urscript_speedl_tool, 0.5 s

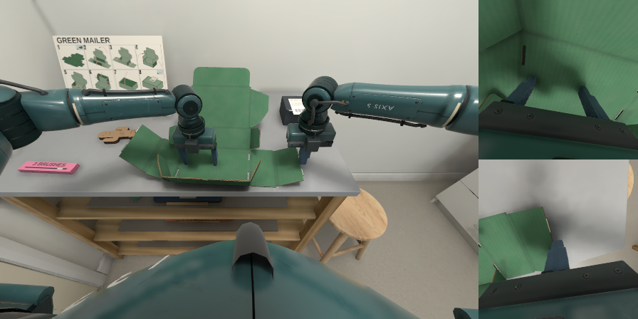R 192 392 365, 8 100 0, 99 -8 -7, 0. L -126 420 388, 0 100 0, 100 0 -5, 84. Base. Head 3 47. Camera 435, 0 73 68, 100 0 0

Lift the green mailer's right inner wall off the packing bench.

speedl(in_tool([0.000, -0.022, -0.048, 0.00, 0.00, 0.00]), a=5) # right
rq_move(254) # right
speedl(in_tool([0.000, 0.000, 0.000, 0.00, 0.00, 0.00]), a=5) # left
rq_move(59) # left
set_base([0.000, 0.000, 0.000])
set_head([0.00, 0.00])
